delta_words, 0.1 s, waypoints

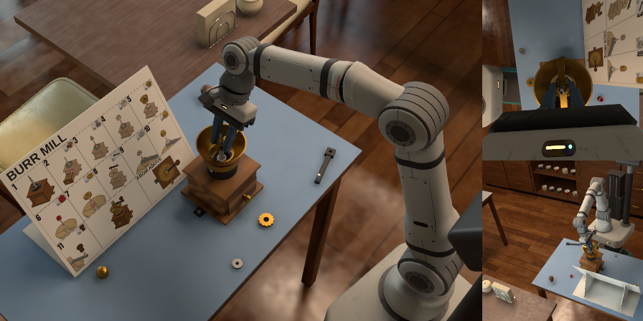R -33 1049 843, -21 95 -25, -77 0 64, 25. Camera 1245, 1 80 60, 100 -1 0

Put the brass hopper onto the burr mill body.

R right 1 down 19 ccw 1 tipright 1 close 11
